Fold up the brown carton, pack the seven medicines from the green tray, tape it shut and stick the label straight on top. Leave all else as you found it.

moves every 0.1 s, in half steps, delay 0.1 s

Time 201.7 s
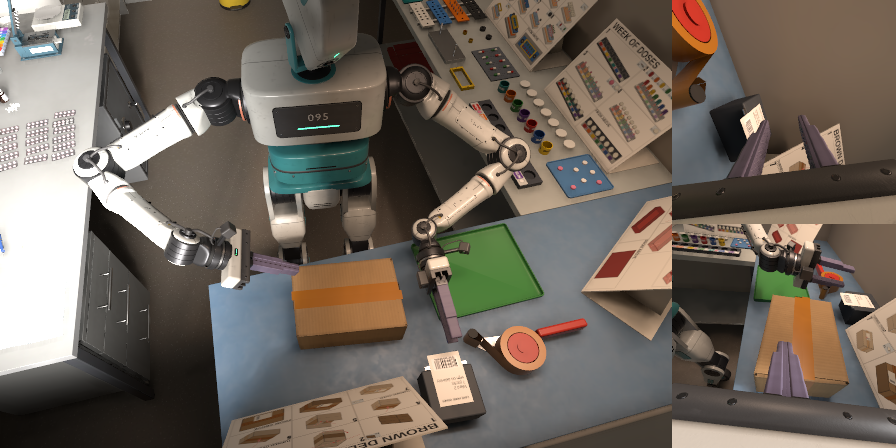C557 R470729365582557509510500401000e358687409 L558738326516512402495401488045e605711437

L493570505
L500542500
L502514499
hold
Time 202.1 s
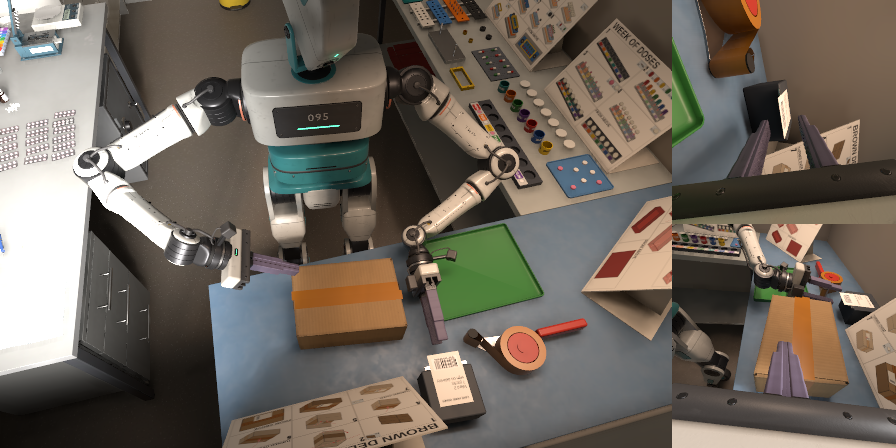C557 R470729365582557509510500401000e358687409 L555752328515514402503401487045e601718437

hold
L500500500
hold
L501502492
L506504474e496494483
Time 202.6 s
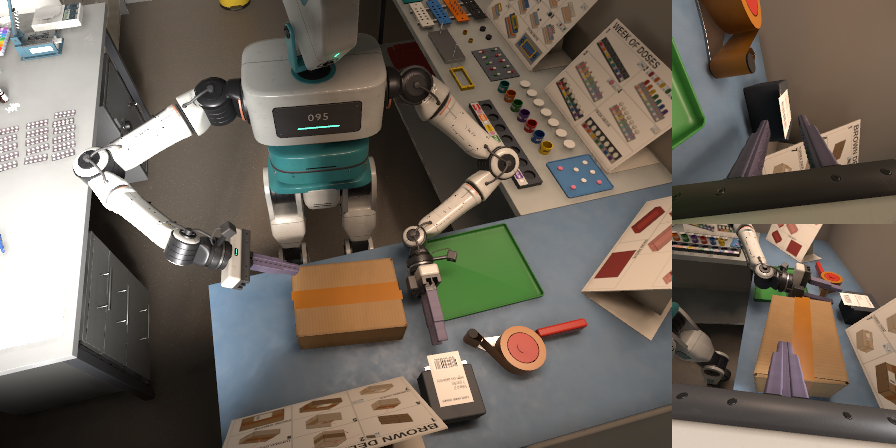C557 R470729365582557509510500401000e358687409 L555752328515514402502401486045e601717437

L509504461
L508504460
L505504469500502500500
L503502480
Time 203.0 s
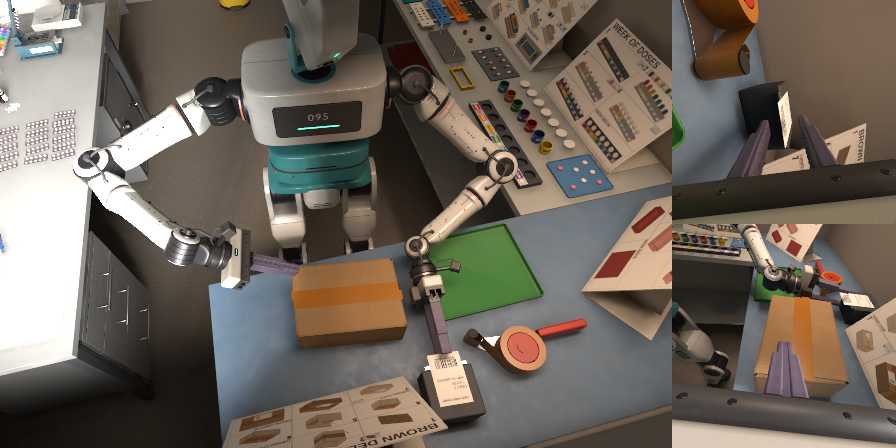C557 R470729365582557509510500401000e358687409 L557753320515514402502401486045e599717434

L502502489
hold
hold
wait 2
L500500500500500500494
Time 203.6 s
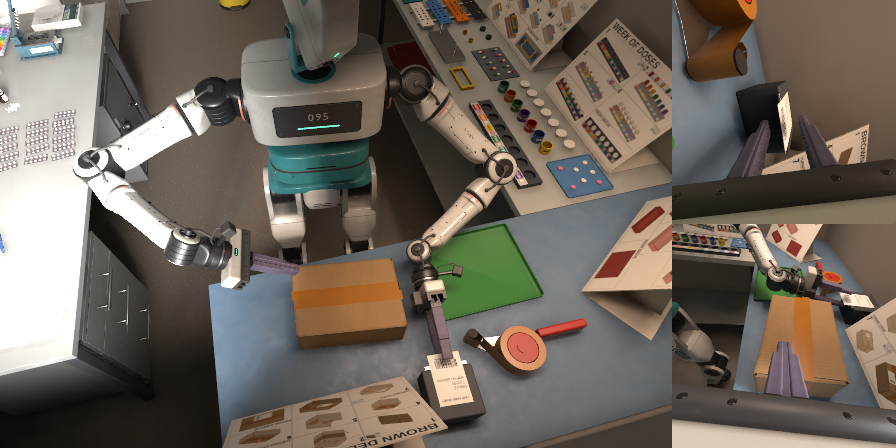C557 R470729365582557509510500401000e358687409 L557754318514514402502401486045e598717432

hold
hold
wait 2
L500500500500500500494
hold
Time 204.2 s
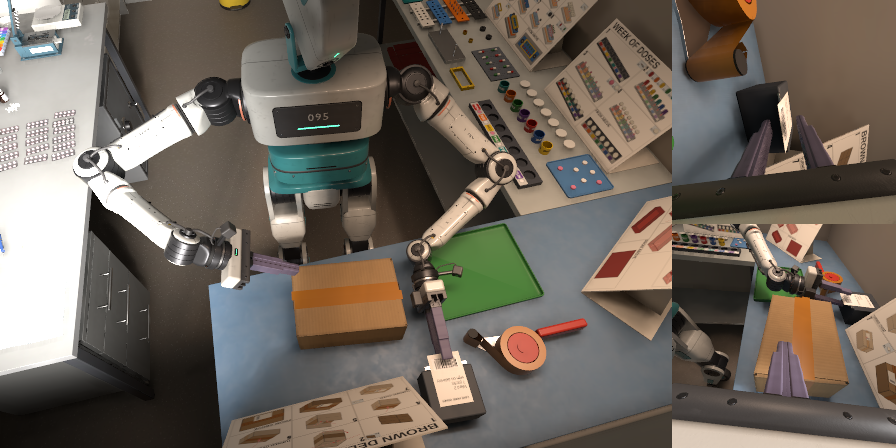C557 R470729365582557509510500401000e358687409 L557754318514514402502401486039e598717432

L500500500500500500494
hold
L500500500500500500494
hold
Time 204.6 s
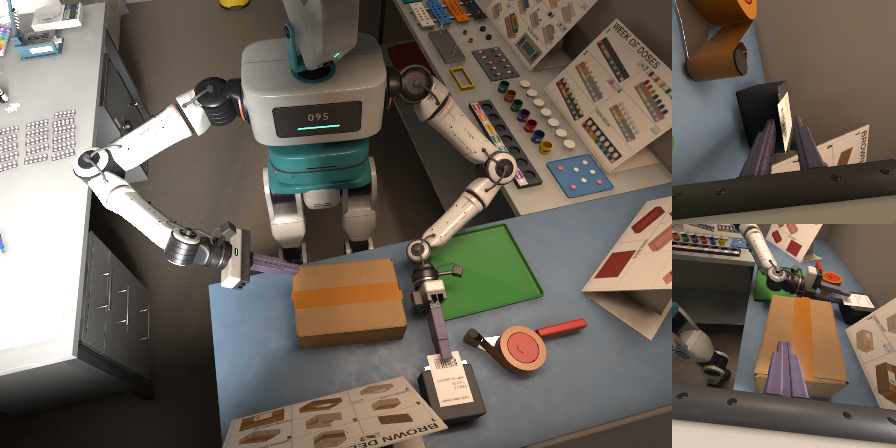C557 R470729365582557509510500401000e358687409 L557754318514514402502401486027e598717432

L500500500500500500494
hold
L500500500500500500495
hold
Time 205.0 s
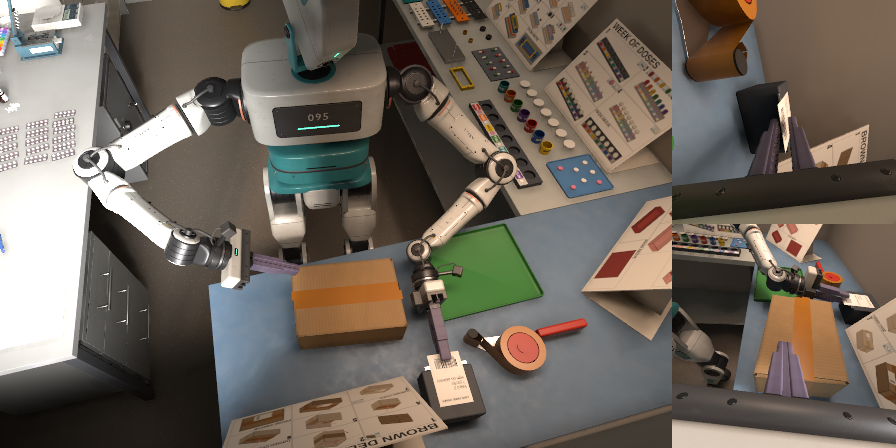C557 R470729365582557509510500401000e358687409 L557754318514514402502401486015e598717432

L500500500500500500497
hold
L500500500500500500497
L500496503
